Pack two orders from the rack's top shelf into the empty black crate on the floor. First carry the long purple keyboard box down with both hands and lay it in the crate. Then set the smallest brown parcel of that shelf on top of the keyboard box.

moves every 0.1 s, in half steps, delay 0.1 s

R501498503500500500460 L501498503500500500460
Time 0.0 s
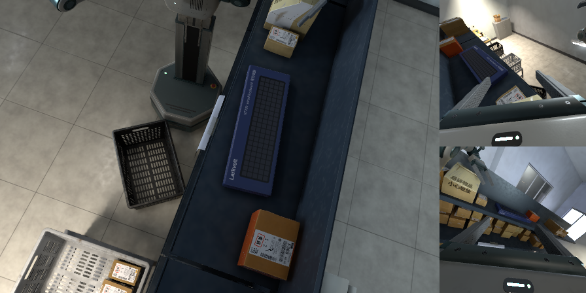C569 R475718486573511433442461429128e383778507 L592721459437555445436503576128e558697529

R503502495497498501460 L505490503497494501460
R505506482496496503469 L513474502495486502460
R506510467494496504500 L525460499492476503460
R507512456491494504500 L535450498490468502460
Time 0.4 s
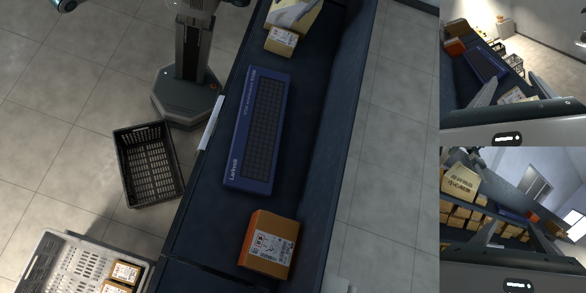C569 R476718484574511434443459429085e383779506 L593719458439553441432504573073e557697530

R509514446490494506500 L547450495491460500460
R512516441489492508500 L557452493492456498460
R515516436487492509500 L564458492496452496481
R517518430487490509500 L572466491499452493500
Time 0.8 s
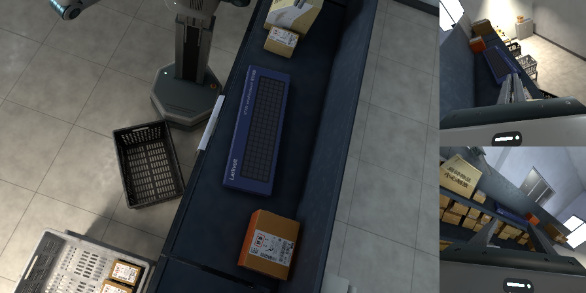C569 R477721474577510437448453429085e385785502 L601711457455550426417507555000e554697532

R521520428484490510500 L574474491505452491500
R522522426486490511500 L577482490506454492500
R525520428484492510500 L580490489507454490500
R527518429484492510500 L580496489508454488500
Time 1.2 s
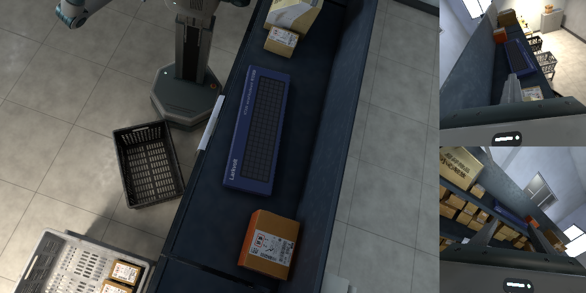C569 R480725461580510441455444430085e390793498 L614706455479554418405510531000e551698529

R529520430483492512500 L577502490510454489500
R531520430483492512500e539532473 L572506487513454488500
R533522431483490512500e540530473 L568510485514454489500
R534524432481490511500e542528474 L565514482514454489500
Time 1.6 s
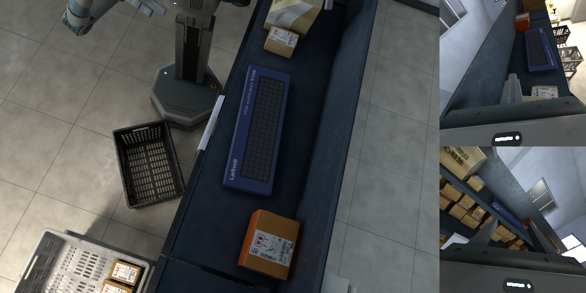C569 R485728449582510444463434434085e395798494 L627707452505560420401515505000e548701521

R534522432480490512500e541526476 L563518478513454491500
R535524435478490511500 L556522477513454491500
R537526436478490511500 L549528473513454493500
R536526438478490512500 L540532469510454494500
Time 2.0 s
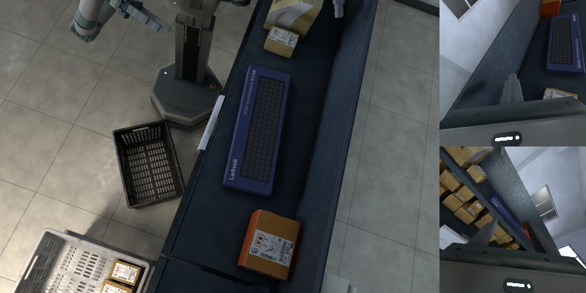C569 R491733436585509448472425441085e402802490 L637711448529565430404521480000e545706510

R535526439478490512500 L527538460508454497500
R536528442477488511500 L509542451505454498500
R535530444477488511500 L489548438501456503500
R535530444475488510500 L466554425496456504500
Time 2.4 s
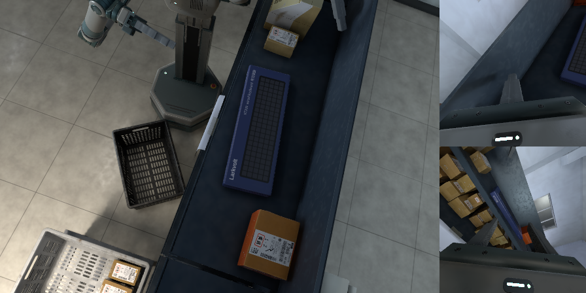C569 R497738425588509453481416450085e409806486 L641717440547568444413523456000e541716496

R534528446475488510500 L447558415489462508500
R535530448475488510500 L432558409486468511500
R535530448476490508500 L424554407482474513500e452574462
R537530449476490508500 L419552407481482515500
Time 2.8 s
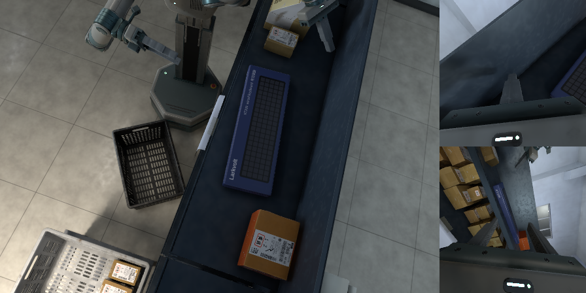C569 R503743415591507459490408461085e416808484 L632727425555567451424516436000e532730485

R539530450476490508500 L417548404480488517500
R540528448474490507500 L417546399480494517500
R541530449474492507500 L419544394481500520500
R542530447475492505500 L422542389480506521500
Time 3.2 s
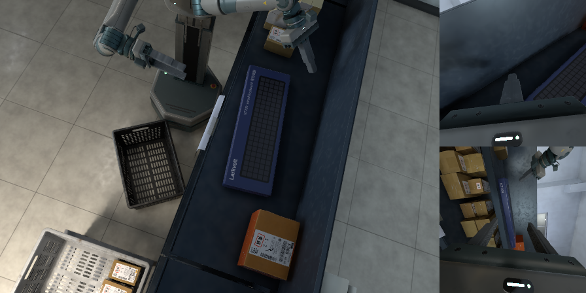C569 R510749406593506464496403475085e425809481 L618736407553567448429502430000e525740481

R541528451477494506500 L427538382482512522500
R539524455478496504500 L432534378481520524500
R533520461480498503500 L443528379484526523500
R531516466484500501500 L456522383486530524500
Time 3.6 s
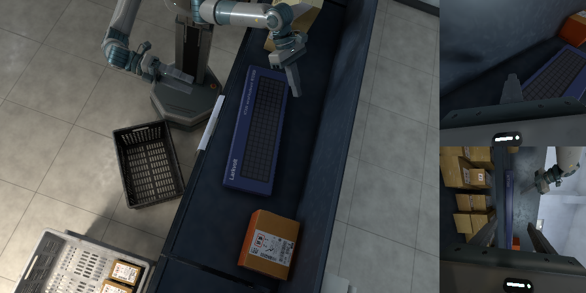C569 R517754397594504467500401489085e433809479 L605743386540567437425485436000e526744478

R528512472487500500500 L469516397489530521500
R523510476488500501500 L482510417491530518500
R519508480489500499500 L489504438493526514500
R513506487491500500500 L495498457495520511500
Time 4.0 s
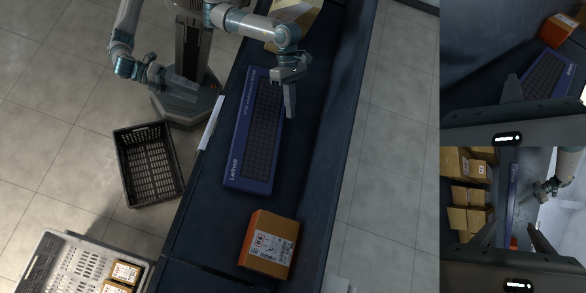C569 R521756391595501467500400497085e439808478 L600746368520567429418472450000e536743473

R506502492 L497496476
hold
L496496500497504501500
L496496503498502499500
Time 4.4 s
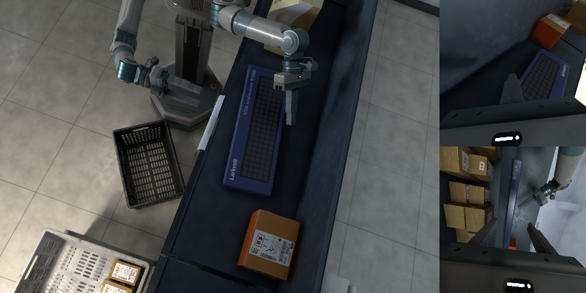C569 R523757389595500468500400500085e442808477 L600747364513567427416468456000e543741472

R497498505
L500496504
L500498504500502500500
L501502503500508500500
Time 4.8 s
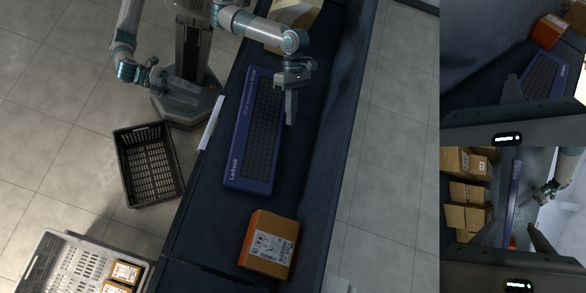C569 R523757389595500467500400500085e442808477 L600746363513566426415468457000e543741472

L503506499501514498500
L504510497501520498500
L504514493499526497500
L505520487499528497500
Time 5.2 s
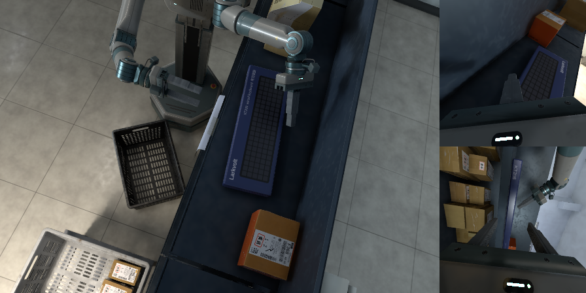C569 R523757389595500467500400500085e442808477 L600748363507567426412469464000e545741471

L503526481499528497500
L499534470500522500500
L497538462500514500500
L494540459
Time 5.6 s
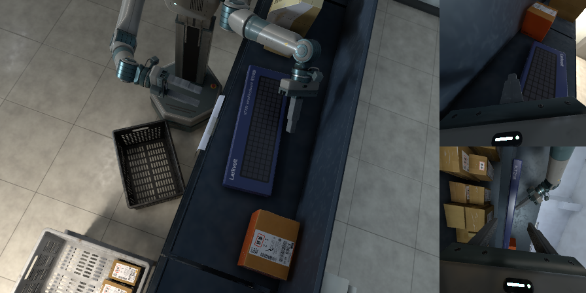C569 R523757389595500467500400500085e442808477 L601753358496566425407470478000e552741469

L489534463
L481526475
L472516488
L464506504
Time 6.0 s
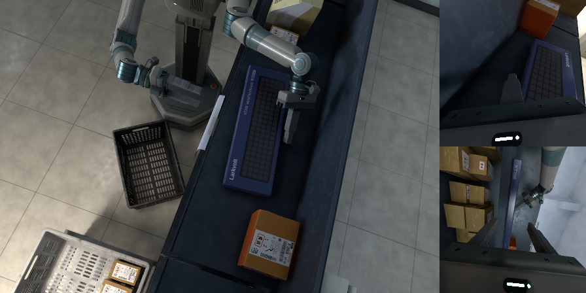C569 R523757389595500467500400500085e442808477 L599759351495567426407470479000e555745466

L459500519
L452498527
L438498534
L427498537
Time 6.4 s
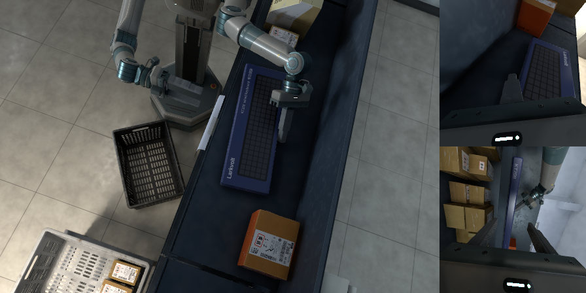C569 R524757389595500468500400500085e442808477 L594760353495566425407470479000e549746467

L421496541
R495496506 L419496540
L424496540e435502526
R500498504 L432498537e443502525
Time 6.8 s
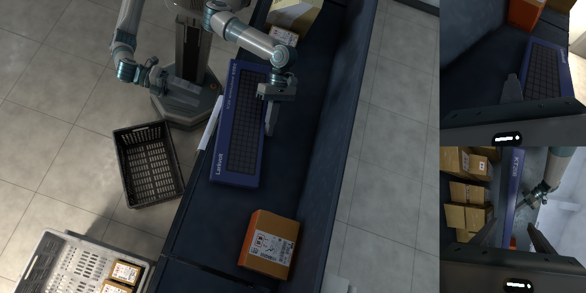C569 R523757389595500467500400500085e441808477 L582760359495566425407470479000e536746471

R500498504 L440498535
L446498531
L452498525
L464496518
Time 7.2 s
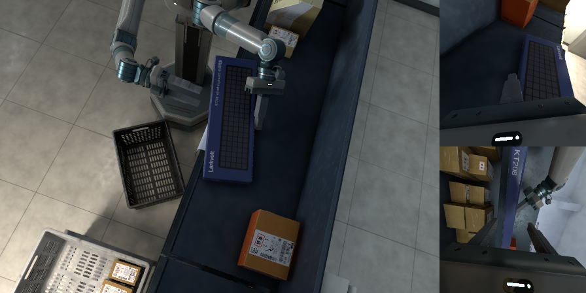C569 R524757389595500468500400500085e442808477 L573760364495566425407470479000e526746476

hold
hold
hold
hold
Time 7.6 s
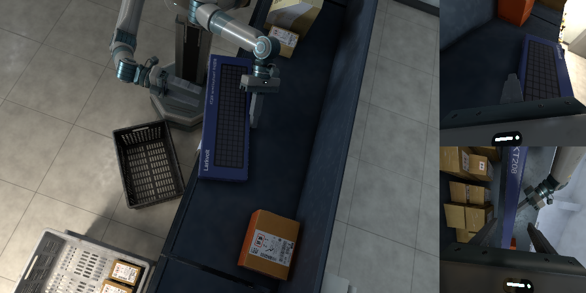C569 R523757389595500467500400500085e442808477 L570760365495566425407470479000e523746478

L497498505
Le505514487
Le503534477
Le506548467
Le508556462
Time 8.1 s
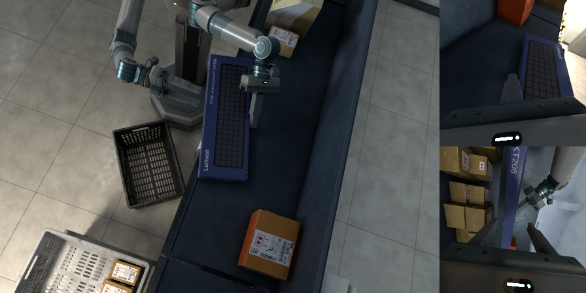C569 R523757389595500467500400500085e442808477 L570760365495566425407470479000e522748477

Le513556462
Le515558461
Le516560463
Le522560462
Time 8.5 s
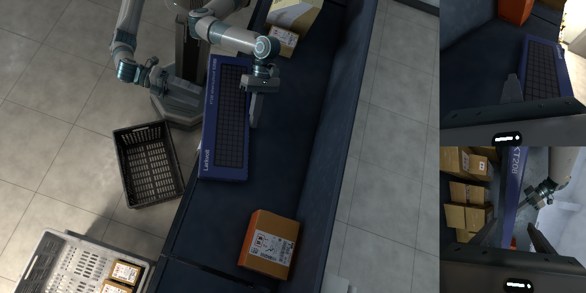C569 R523757389595500467500400500085e442808477 L570760365495567426407470479000e523757471

Le525558463
Le530556464
L501494507e529546470
R498498504 L505480521e522522482
